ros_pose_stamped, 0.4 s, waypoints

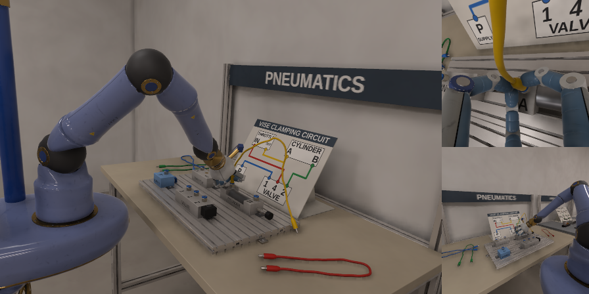R 598 32 86, 66 43 -61, -17 -71 -69, 8, tips 0 -11 131, 17 6 135, -7 -2 130. Base. Camera 5 -887 461, 49 84 -23, 87 -50 6
pose: {position: {x: 0.5976, y: 0.0323, z: 0.0858}, orientation: {x: -0.873, y: 0.209, z: -0.303, w: 0.320}}
gripper: {position: 0.0085}
thumb: {thumb_x: 0.0000, thumb_y: -0.0110, thumb_z: 0.1312}
index: {index_x: 0.0173, index_y: 0.0062, index_z: 0.1346}
middle: {middle_x: -0.0072, middle_y: -0.0016, middle_z: 0.1304}
base: {forward: 0.0000, left: 0.0000, turn_left: 0.000}

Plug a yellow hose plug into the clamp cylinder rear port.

pose: {position: {x: 0.5986, y: 0.0340, z: 0.0858}, orientation: {x: -0.872, y: 0.210, z: -0.301, w: 0.323}}
gripper: {position: 0.0146}
thumb: {thumb_x: 0.0000, thumb_y: -0.0154, thumb_z: 0.1306}
index: {index_x: 0.0199, index_y: 0.0076, index_z: 0.1342}
middle: {middle_x: -0.0113, middle_y: 0.0008, middle_z: 0.1306}
